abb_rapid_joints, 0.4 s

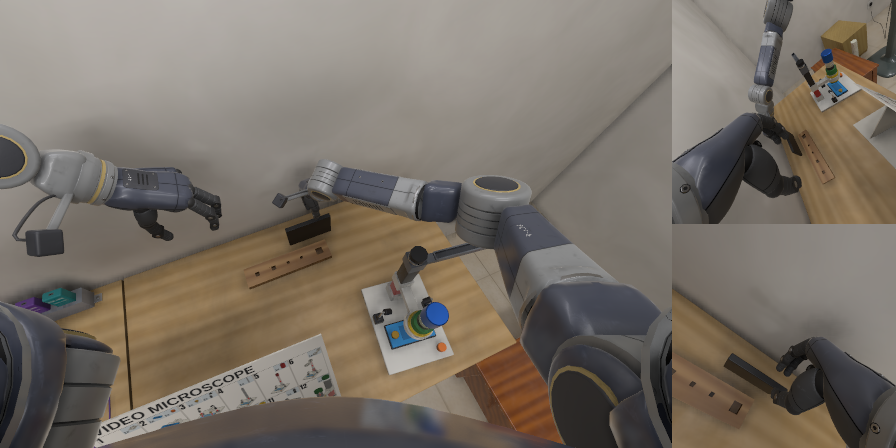R joints 1 58 -93 53 44 -47 46, 542 65 152, -13 -6 -99, 90 40 -15, 26, tips 15 26 124, 23 67 125, 6 67 126, -10 40 66, -21 39 60. L joints 91 76 -84 118 106 -74 -44, 343 249 412, 0 0 -100, -37 93 0, 59, tips 15 -9 124, 24 -84 126, 6 -84 125, -10 -41 66, -21 -39 59. Torso joints 829. Base. Head 0 60. Camera 100 3 853, 49 0 -87, 0 -100 0
T_ROB_R: MoveAbsJ [0.6,58.4,-93.5,53.1,43.7,-47.0,45.9], vmax, fine, tool0;
T_ROB_R: g_MoveTo 25.6;
T_ROB_R: Set_thumb [15.3,26.3,124.1];
T_ROB_R: Set_index [23.5,66.8,125.3];
T_ROB_R: Set_middle [6.2,67.0,125.5];
T_ROB_R: Set_ring [-9.8,40.2,66.0];
T_ROB_R: Set_little [-21.2,38.9,59.7];
T_ROB_L: MoveAbsJ [90.9,76.4,-84.0,117.9,105.9,-74.3,-44.3], vmax, fine, tool0;
T_ROB_L: g_MoveTo 59.5;
T_ROB_L: Set_thumb [14.9,-9.3,124.3];
T_ROB_L: Set_index [23.6,-83.6,125.6];
T_ROB_L: Set_middle [6.0,-83.8,125.1];
T_ROB_L: Set_ring [-10.0,-40.5,66.1];
T_ROB_L: Set_little [-21.1,-39.2,59.4];
Set_torso [828.8];
Set_base [0.0,0.0,0.0];
Set_head [0.0,60.3];

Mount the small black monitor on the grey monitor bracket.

T_ROB_R: MoveAbsJ [-7.1,56.5,-91.7,43.2,43.6,-42.7,46.9], vmax, fine, tool0;
T_ROB_R: g_MoveTo 25.8;
T_ROB_R: Set_thumb [15.4,26.0,124.2];
T_ROB_R: Set_index [23.6,67.0,125.4];
T_ROB_R: Set_middle [6.2,67.5,125.3];
T_ROB_R: Set_ring [-9.9,40.2,66.2];
T_ROB_R: Set_little [-21.5,38.7,59.0];
T_ROB_L: MoveAbsJ [90.7,76.5,-84.1,118.2,105.6,-74.1,-44.0], vmax, fine, tool0;
T_ROB_L: g_MoveTo 59.8;
T_ROB_L: Set_thumb [15.0,-9.4,124.4];
T_ROB_L: Set_index [23.5,-84.2,125.6];
T_ROB_L: Set_middle [5.7,-83.7,125.1];
T_ROB_L: Set_ring [-10.0,-40.6,66.2];
T_ROB_L: Set_little [-21.3,-39.0,58.8];
Set_torso [829.7];
Set_base [0.0,0.1,0.0];
Set_head [0.1,60.2];
